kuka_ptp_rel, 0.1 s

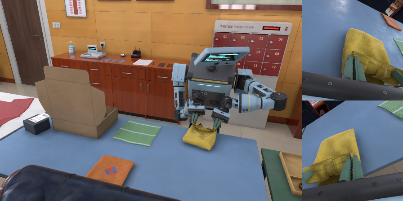R joints 56 -7 -40 127 -31 -98 41, 530 -54 823, 85 -4 -52, -17 -96 -20, 4. L joints 124 40 -101 131 21 -72 103, 556 87 824, 82 -25 -51, -17 -96 20, 3. Torso joints 257. Base. Camera 1801 61 1536, -87 -28 -41, -32 95 1

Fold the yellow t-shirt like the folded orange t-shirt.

R: PTP_REL {A1 -1.64, A2 0.91, A3 -1.06, A4 0.69, A5 -1.68, A6 2.84, A7 -0.16}
R: GRIP(6.1)
L: PTP_REL {A1 -0.88, A2 0.05, A3 -0.93, A4 0.90, A5 -4.19, A6 -0.87, A7 0.46}
L: GRIP(0.0)
SET_torso({t1 -0.8})
